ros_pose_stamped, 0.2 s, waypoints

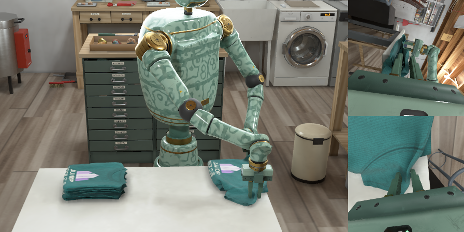R 550 -217 794, -2 -1 -100, 76 65 -2, 24. L 414 19 812, 65 -76 -3, 2 -2 100, 18. Base. Camera 1360 -1685 1803, -59 71 -38, 77 64 1
right_pose: {position: {x: 0.5504, y: -0.2172, z: 0.7937}, orientation: {x: -0.418, y: -0.908, z: 0.007, w: 0.006}}
right_gripper: {position: 0.0241}
left_pose: {position: {x: 0.4139, y: 0.0192, z: 0.8125}, orientation: {x: 0.673, y: 0.250, z: 0.242, w: 0.653}}
left_gripper: {position: 0.0185}
base: {forward: 0.0000, left: 0.0000, turn_left: 0.000}

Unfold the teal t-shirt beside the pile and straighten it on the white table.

right_pose: {position: {x: 0.5461, y: -0.2202, z: 0.7893}, orientation: {x: -0.419, y: -0.908, z: 0.005, w: 0.006}}
right_gripper: {position: 0.0194}
left_pose: {position: {x: 0.4136, y: 0.0184, z: 0.8091}, orientation: {x: 0.674, y: 0.250, z: 0.242, w: 0.652}}
left_gripper: {position: 0.0125}
base: {forward: 0.0000, left: -0.0001, turn_left: 0.000}
